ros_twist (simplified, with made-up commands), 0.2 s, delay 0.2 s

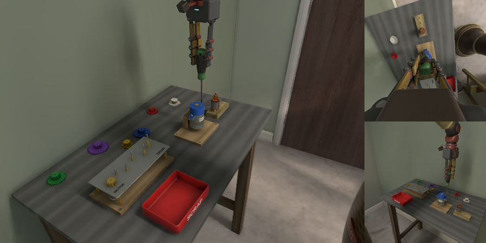R 619 -365 262, 0 1 -100, -90 45 0, 33. Camera 440 419 550, 26 -80 -55, -96 -29 -3

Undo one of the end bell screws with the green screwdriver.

twist: {linear: {x: 0.006, y: 0.004, z: -0.001}, angular: {x: 0.00, y: 0.00, z: 2.12}}
gripper: {position: 0.000}
